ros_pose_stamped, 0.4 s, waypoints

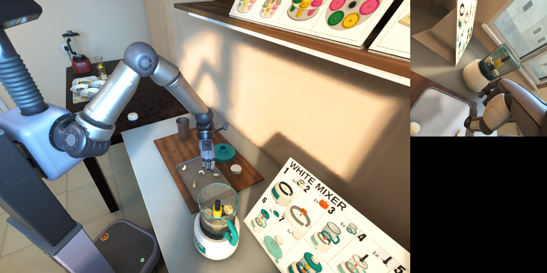R 306 -449 139, 0 0 -100, -85 -52 0, 15, tips 14 20 90, 14 59 92, 6 36 62, -8 34 55. Base. Camera -191 -677 726, 70 35 -62, 44 -90 -1
pose: {position: {x: 0.3061, y: -0.4489, z: 0.1388}, orientation: {x: 0.873, y: -0.488, z: 0.000, w: 0.001}}
gripper: {position: 0.0149}
thumb: {thumb_x: 0.0144, thumb_y: 0.0202, thumb_z: 0.0899}
index: {index_x: 0.0139, index_y: 0.0590, index_z: 0.0919}
middle: {middle_x: 0.0056, middle_y: 0.0363, middle_z: 0.0618}
ring: {ring_x: -0.0083, ring_y: 0.0338, ring_z: 0.0552}
base: {forward: 0.0000, left: 0.0000, turn_left: 0.000}

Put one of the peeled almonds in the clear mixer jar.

pose: {position: {x: 0.3729, y: -0.4387, z: 0.0402}, orientation: {x: 0.899, y: -0.438, z: 0.004, w: -0.001}}
gripper: {position: 0.0147}
thumb: {thumb_x: 0.0144, thumb_y: 0.0201, thumb_z: 0.0899}
index: {index_x: 0.0137, index_y: 0.0591, index_z: 0.0919}
middle: {middle_x: 0.0056, middle_y: 0.0366, middle_z: 0.0613}
ring: {ring_x: -0.0083, ring_y: 0.0337, ring_z: 0.0548}
